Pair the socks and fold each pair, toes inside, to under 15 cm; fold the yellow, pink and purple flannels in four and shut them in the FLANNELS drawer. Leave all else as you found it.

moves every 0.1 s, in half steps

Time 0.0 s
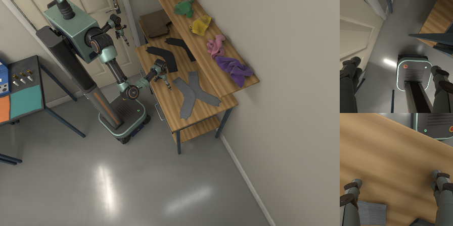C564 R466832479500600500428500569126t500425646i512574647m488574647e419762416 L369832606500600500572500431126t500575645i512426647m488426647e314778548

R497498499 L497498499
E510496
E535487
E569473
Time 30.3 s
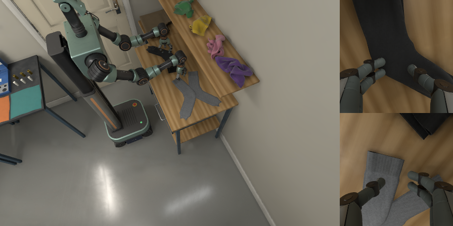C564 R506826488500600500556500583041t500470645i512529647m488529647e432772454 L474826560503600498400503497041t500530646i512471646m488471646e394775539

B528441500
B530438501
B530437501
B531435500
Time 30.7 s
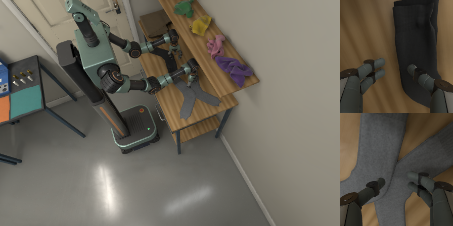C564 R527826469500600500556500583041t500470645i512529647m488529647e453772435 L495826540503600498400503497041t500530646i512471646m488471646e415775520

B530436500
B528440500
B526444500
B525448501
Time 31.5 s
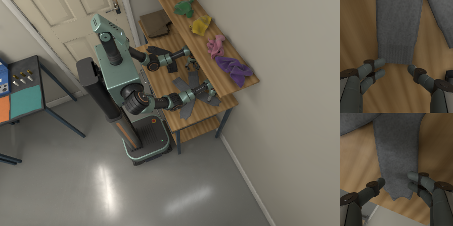C564 R560827438500600501556500583041t500470645i512529647m488529647e488772402 L529826509503600498400502497041t500530646i512471646m488471646e450775487

B507486500
hold
hold
hold
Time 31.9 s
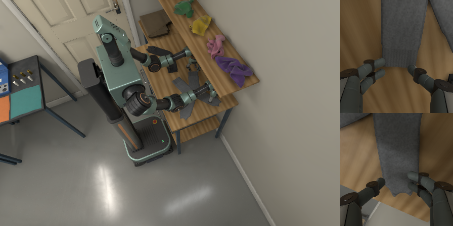C564 R562826437500600500556500583041t500470645i512529647m488529647e490772400 L530826508503600498400503497041t500530646i512471646m488471646e452775485

hold
hold
hold
hold
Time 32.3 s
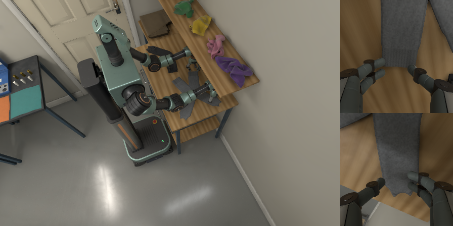C564 R562826436500600500556500583041t500470645i512529647m488529647e490772400 L530826508503600498400503497041t500530646i512471646m488471646e452775485

hold
hold
hold
R500498500i500499500m500499500 Lt500499500m500501500
R510502508t500501500m500498500 L506502496t500498500i500501500
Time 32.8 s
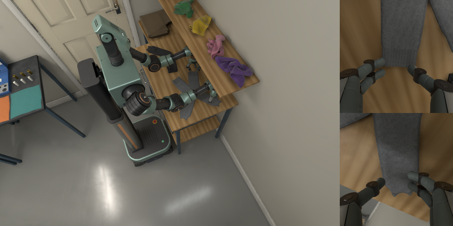C564 R562826437500600500556500583041t500470645i512529647m488529647e491772400 L530826508503600498400503497041t500530646i512471646m488471646e453775485

R519506516t500508498i500493498m500493498 L514508493501500503500t500491498i500506499m500507499
R522510522t500501500i500499500m500498500 L518510492503500503500t500498500i500501500m500501500
R523510522500498500500t500508498i500493498m500493498 L518510492t500491498i500507499m500507499
R525510523t500499501i500500501m500500501 L516510491502502501500t500501501i500501501m500500501
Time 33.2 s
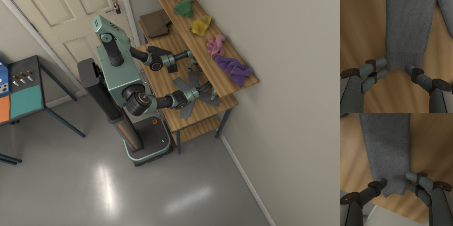C564 R567829441500600500556500583033t500475644i512525646m488524646e497765402 L534828506501600499400501497032t500524645i512475646m488475646e456772485

R522508520t500505500i500496500m500496500 L514510493502502501500t500502501
R513510512t500497502i500502501m500502501 L509512495502500501500
R501514503 L503514497m500499500
R496516499t500497501 L499516497500500500500
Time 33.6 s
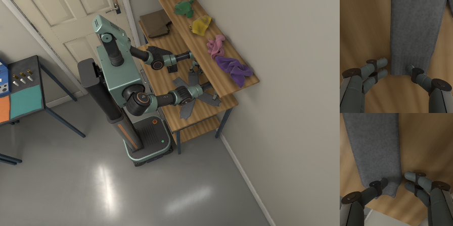C564 R570832444500600500555500583031t500475645i512524646m488523646e502758404 L536832506500600500400500497033t500525646i512475647m488475647e459770485

R496514499 L496514499
hold
hold
hold
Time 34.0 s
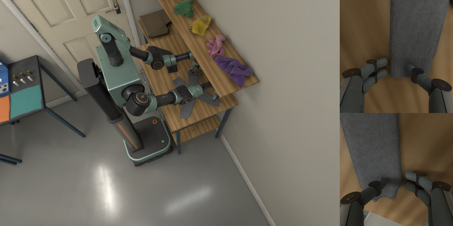C564 R570833444500600500555500583033t500474645i512525646m488524647e503756404 L536833505500600500400500497032t500525645i512475647m488475647e459769485

L498504499
Rt500504500i500497500m500496500 Lt500496500i500504500m500505500
Rt500505500i500496500m500495500 Li500505500
Rt500505500i500496500m500495500 Lt500495500i500505500m500505500
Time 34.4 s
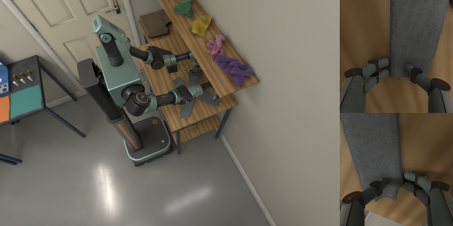C564 R570833444500600500555500583027t500478645i512522646m488521647e503756404 L536833505500600500400500497026t500522645i512479647m488479647e459769485

Rt500505500i500496500m500495500 Lt500496500i500505500m500505500
Rt500505500i500496500m500495500 Lt500496500i500505500m500505500
R496502499t500505500i500496500m500495500 Lt500496500i500505500m500505500
Rt500504500i500496500m500495500 Lt500496501i500505500m500505500
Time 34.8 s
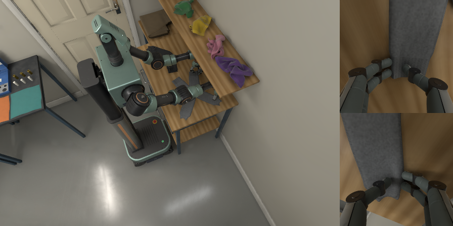C564 R570833444500600500555500583017t500483645i512518646m488515647e503756404 L536833505500600500400500497017t500518645i512484647m488484647e459769485

Rt500504500i500496500m500495500 Lt500496501i500505500m500505500
Rt500504500i500496500m500495500 Lt500496500i500505500m500506500
Rt500504500i500496500m500495500 Lt500495500i500506500m500506500
Rt500504500i500496500m500495500 Lt500495500i500506500m500506500
